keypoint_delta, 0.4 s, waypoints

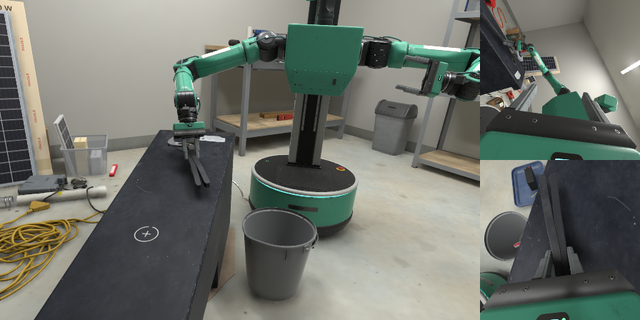R -152 372 1069, 18 88 -44, -95 4 -30, 30. L 568 41 1113, -95 -16 26, 23 -92 31, 92. Camera 874, 2 33 94, 100 -6 0

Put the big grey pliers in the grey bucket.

R522434491467503496524500513 L501500500499500501499500501
